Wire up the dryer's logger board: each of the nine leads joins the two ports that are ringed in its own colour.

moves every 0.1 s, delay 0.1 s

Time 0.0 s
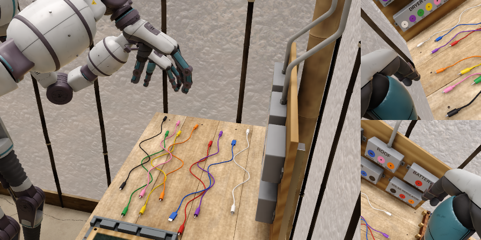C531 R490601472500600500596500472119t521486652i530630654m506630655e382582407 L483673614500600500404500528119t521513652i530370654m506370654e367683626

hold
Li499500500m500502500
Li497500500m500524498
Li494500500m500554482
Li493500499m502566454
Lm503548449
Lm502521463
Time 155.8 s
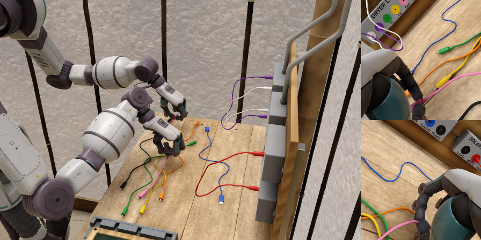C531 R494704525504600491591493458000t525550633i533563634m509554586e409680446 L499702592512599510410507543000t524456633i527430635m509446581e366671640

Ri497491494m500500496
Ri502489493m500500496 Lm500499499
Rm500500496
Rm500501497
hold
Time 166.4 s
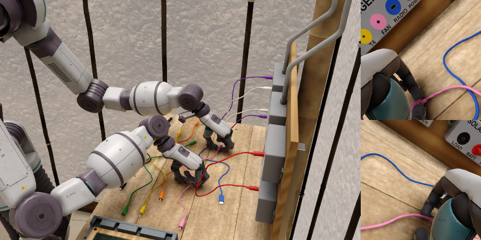C531 R512714497505600494592493461013t524535634i526582635m509554591e407676426 L544712548510599506409507542001t523458633i527429635m509444578e411678599

Ri500499500 Lt501509500i499489500m500501506
Lt501509500i498488500m500501507
Lt501505501i499491500m500499509
Li500498500m500500508
Li500503500m500500507
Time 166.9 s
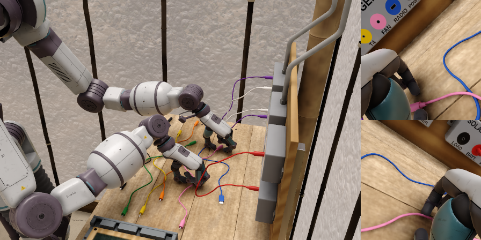C531 R512714497505600494592493461012t524535633i526581635m509555593e407676426 L544712548510599506409507542015t524466633i526416635m509445588e411678599

hold
hold
L500499500t500500501m500500501
L501495501
R500498500 L502488504
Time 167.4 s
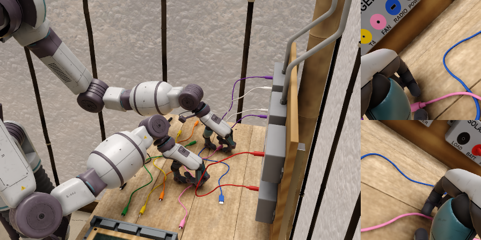C531 R512714497505600494592494461012t524535633i526581635m509555593e407676426 L544712548510599506409507542013t524466634i526419635m509445593e411678599

R500494499 L505478510t500499500
R498487495 L507475514t500498499
R495479488 L507479514
R493476484 L504487510
R494480484 L501494504
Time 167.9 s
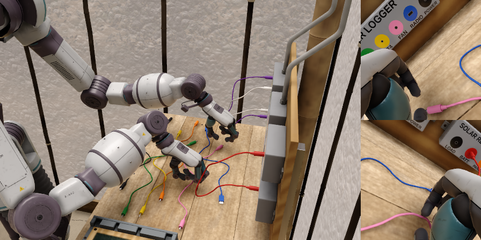C531 R511706493505600494592493461012t524535633i526581635m509555593e407674422 L547702554511599506409507541012t524465633i526419635m509445593e415675603

R495488489 L500498501
hold
hold
hold
hold
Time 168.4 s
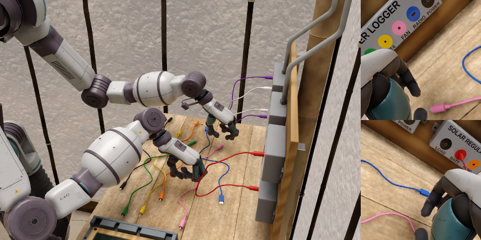C531 R509703490505600494592494461012t524535633i526581635m509555593e406674420 L547702554510599506409507542012t524465633i526419635m509445593e415675603

hold
hold
L500500499
hold
L500500499
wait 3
R491499499e497499494
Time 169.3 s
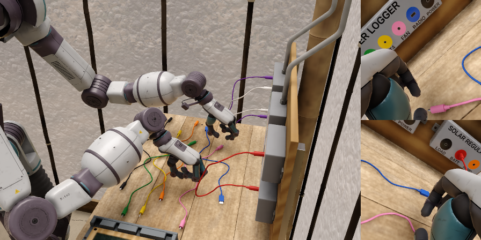C531 R509703490505600494592493461012t524535633i526581635m509555593e406674420 L547701554510599506409507542012t524465633i526419635m509445593e415675603

R480497499
R464496498499499500500 L500500500
R453495498498499501500
R445495498498499501500e473503483
R443494498498499501500e473502483
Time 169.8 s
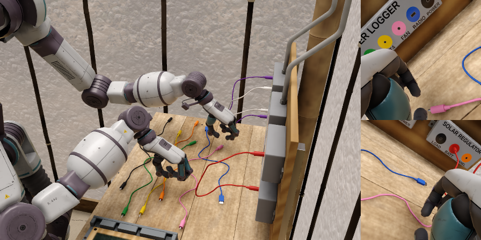C531 R491701489505600493592493462012t524535633i526581635m509555593e396675413 L547701554510599506409507542012t524465633i526419635m509445593e415675603

R443495498498499501500e473501484
R443496498498499502500
R443495498497499502500
R445496498497499502500e473501489
R449502499e474500488
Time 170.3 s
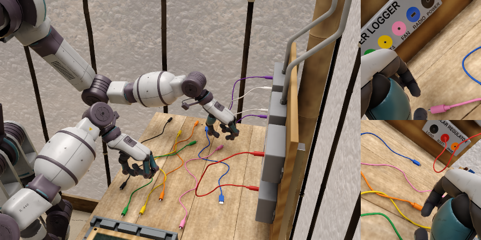C531 R463698488504599489593492464012t524535633i526581635m509555593e382676406 L547702554510599506409507542012t524465633i526419635m509445593e415675603

R458508498498499501500
R473514499
R489513500
R499509501500500501500
hold
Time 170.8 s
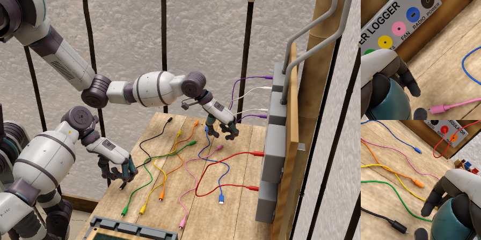C531 R451703488504599488594492466012t524535633i526581635m509555593e374676403 L547701554511599506409507542012t524465633i526419635m509445593e415675603

hold
hold
R502505504
R504511510500501500500
R505517515
R505519516500501500500
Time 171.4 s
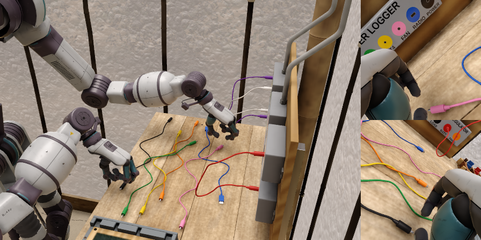C531 R452706490503599488593493465012t524535633i526581635m509555593e374678407 L546702553510599506409507542012t524465633i526419635m509445593e415675603

R504519512e502505510
R502517507e501502504
R501513502
R500510501
hold
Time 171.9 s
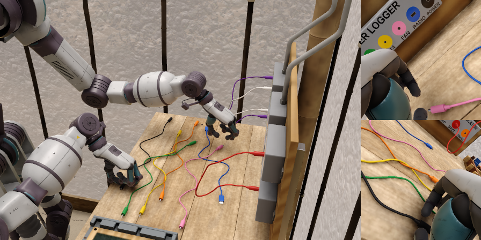C531 R454714495503599487593493464012t524535633i526581635m509555593e374679410 L547701554510599506409507542012t524465633i526419635m509445593e415675603

R500503500
Rt501500501
Ri500499500
Rt501503500i501496499m500500498
Rt501507498i501492497m500499496
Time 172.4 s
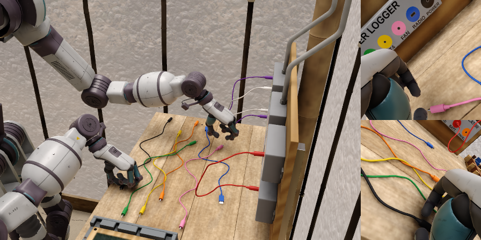C531 R454714495503599488593493464011t524536633i526580635m509555592e374679410 L546702554510599506409507542012t524465633i526419635m509445593e415675603

Rt502511496i502489495
Rt502511496i502490496m500500496
Rt501508498m500500496
Ri501494499m500500496
Rt501507498i501493498m500500496
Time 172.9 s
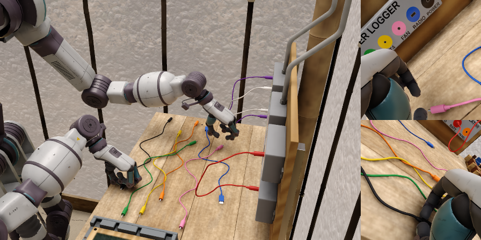C531 R454715495503599488593493464000t525545630i528572633m509554586e374679410 L547701554510599506409507542012t524465633i526419635m509445593e415675603

R500500500t501508498i501491497m500500496
Ri501490496m500500496
Rt501509497m500500497
Ri502490496m500501497
Ri502490495
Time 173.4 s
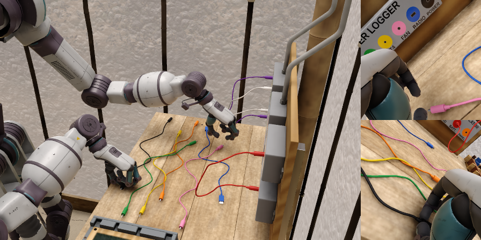C531 R454714495503599488593493464000t524545631i527571634m509554580e374679410 L547702554510599506409507542012t524465633i526419635m509445593e415675603

hold
R499498500
R499492500
R500485500
R500480500
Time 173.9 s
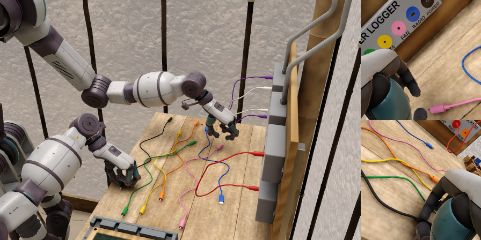C531 R454711495503599488593493464000t524545632i527571634m509555579e375679410 L547702554510599506409507542012t524465633i526419635m509445593e415675603

R500479500
R500480500e508499501
R501485499e508499500
hold
hold
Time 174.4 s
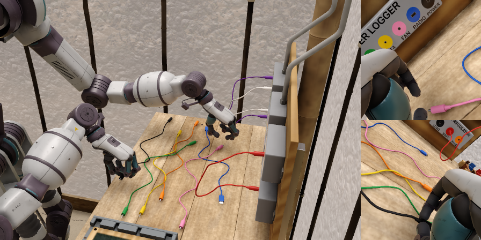C531 R454703495503599488593493464000t524545632i527571634m509555579e378679410 L547702554510599506409507542012t524465633i526419635m509445593e415675603

hold
hold
R500492500
R504484501500498500500
R517479502500492500500
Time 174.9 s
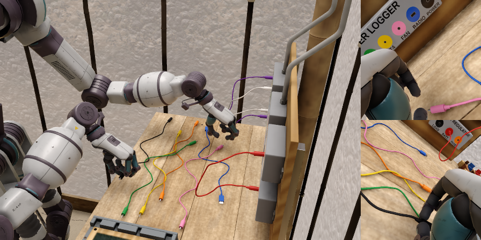C531 R454700495503599488593493465000t524545632i527571634m509555579e379679411 L547701554510599506409507542012t524465633i526419635m509445593e415675603

R530483503500486500500e527487489
R540490503500482500500
R542498504500481500500
R542503503501481500500
R541504504501481500500e522481482
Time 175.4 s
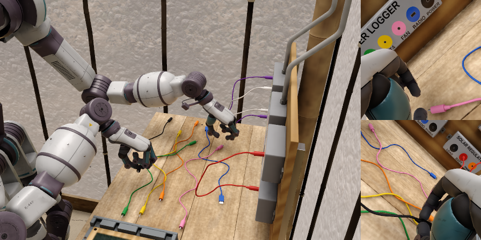C531 R472696496506599488600493493000t524545632i527571634m509555579e392672405 L547702554510599506409507542012t524465633i526419635m509445593e415675603

R541504504501480500500
R542504503501480500500
R542506503501481500500
R541508503501481499500
R536514503502483499500
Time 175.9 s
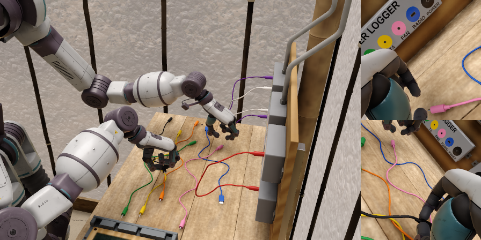C531 R493699498509599490597494525000t524545632i527571634m509555579e403663399 L547702554510599506409507542012t524465633i526419635m509445593e415675603

R529520502502486500500
R519524502501491500500e506495497
R511523501501495499500e502499499
R504523501e496502501
R501520500e494504502
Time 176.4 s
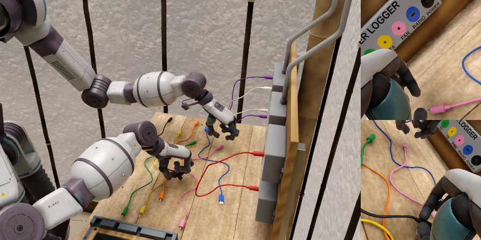C531 R502710499510599493592494539000t524545632i527571634m509555579e406661398 L547702554510599506409507542012t524465633i526419635m509445593e415675603

R500514500t501505499i501492496m500501499
R499510500t501502500i501495497
R500505500
hold
hold
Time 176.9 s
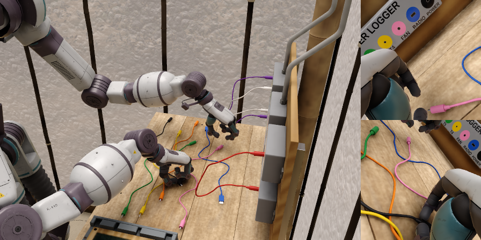C531 R502714499510599493592493539000t525544633i527571634m509556578e405662399 L547701554511599506409507542012t524465633i526419635m509445593e415675603

hold
Rt500502499i500498499
Rt499500500i500500501
Rt500499500i500501500
hold
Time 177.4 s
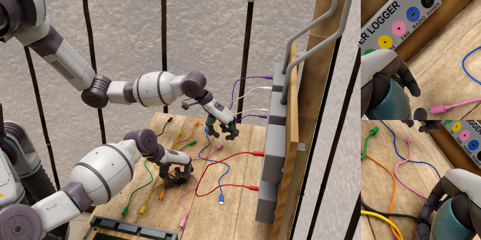C531 R502714499511599493592493539001t524543633i527572635m509556578e405662399 L547701554510599506409507542012t524465633i526419635m509445593e415675603

Rt501499500i500501499
Rt501498500i500502500
Rt500494500i499506500m500500501
Rt500493500i499507500m500499506
Rt499495500i499505500m500499507
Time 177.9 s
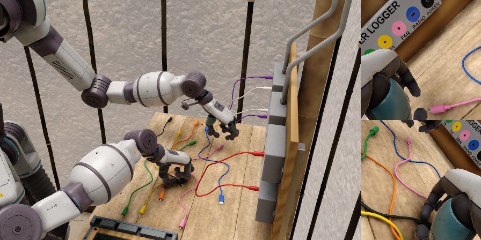C531 R502714499510599493592493539009t525538633i527578634m509556580e405662399 L547702554510599506409507542012t524465633i526419635m509445593e415675603

Ri500503501m500500507
Ri500501501m500500507
Rm500500507
Rm500499506
hold
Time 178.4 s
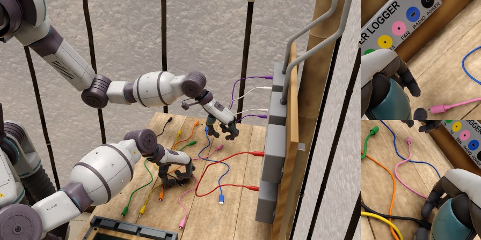C531 R502714499510599493592493539012t524536633i526580635m509555592e405662399 L547702554510599506409507542012t524465633i526419635m509445593e415675603

R500498500
R500494500
R502486496
R505478489
R506475485
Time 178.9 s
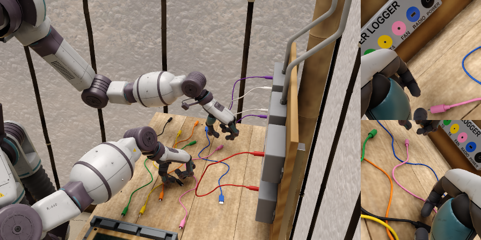C531 R503709497511599493592493539011t524536633i526580635m509554593e406660397 L547702554510599506409507542012t524465633i526419635m509445593e415675603

R506479486
R503488491
R502495496
hold
hold
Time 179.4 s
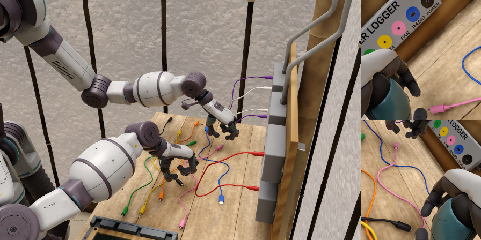C531 R504703493511599493592493539011t524536633i526580635m509554593e406657394 L547702554510599506409507542012t524465633i526419635m509445593e415675603

hold
R493499494499503500500 L499491498
R484497487499506500500 L497481496500501500500e503499498
R471496477498512500500 L491470497502506500500
R461495470497516500500e471500482 L484468500504512501500
R454494466497518500500 L479476509505516501500
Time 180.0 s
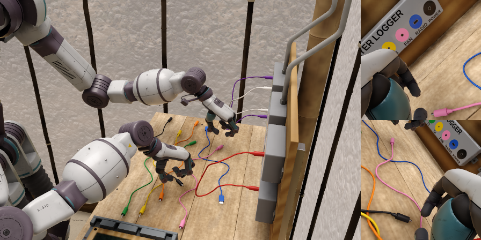C531 R497702487510599491596493528011t524536633i526580635m509554593e398658389 L544694553511599508412506546012t524464633i526419635m509445593e416673605

R454493465497519500500 L476490515505519501500
R454495464496519500500 L473505520504520499500
R454495465496519501500 L472512523502520497500
R454495465496519501500e471495485 L473521523500518496500
R455496465496519501500 L477526520499515496500
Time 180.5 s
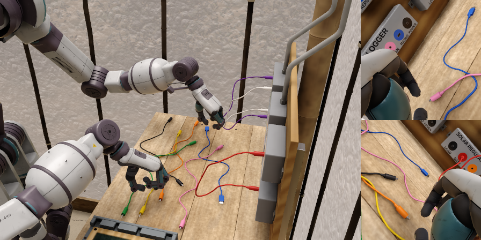C531 R474699469506599484600494497011t524536633i526580635m509554593e381656380 L532692561517598510431505572012t524464633i526419635m509445593e406670623

R459501468496517500500 L485526513499510498500
R466507472496514500500 L494519506
R479512482497509501500 L500510501
R491514492
R498510499
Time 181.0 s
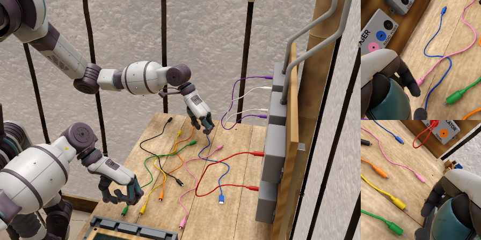C531 R457701456502598479597493475011t524536633i526580635m509554593e370654376 L527701565521597507440507580012t524464633i526419635m509445593e401671627

hold
hold
R500500500 L499500500
hold
R501504502500501500500 L498504498
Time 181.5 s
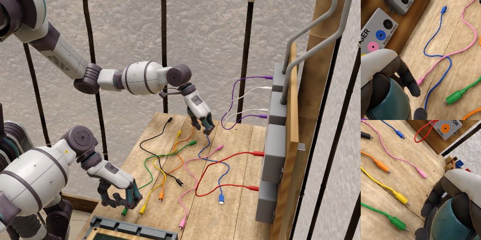C531 R457703456501598478597493475011t524536633i526580635m509554593e370655376 L527701565521598507440507580012t524464633i526419635m509445593e401671627

R502510505 L494509496
R502516508e502509508 L490515493500501500500
R502519509e502509509 L488519492500502500500
R502521508500501499500e500509510 L489521493
R502520506 L493520495
